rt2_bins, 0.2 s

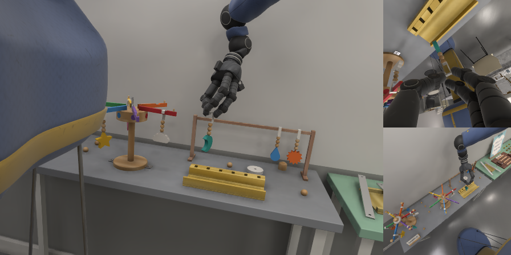R 621 -266 243, -64 20 -74, -60 -73 33, 2, tips 0 -13 176, 15 17 178, -15 6 176. Base. Camera -210 -390 404, 94 20 -26, 23 -97 9

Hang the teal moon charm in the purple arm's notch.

0 118 162 132 128 129 172 255 128 128 128 128 128 128 128 128 128 128 128 128
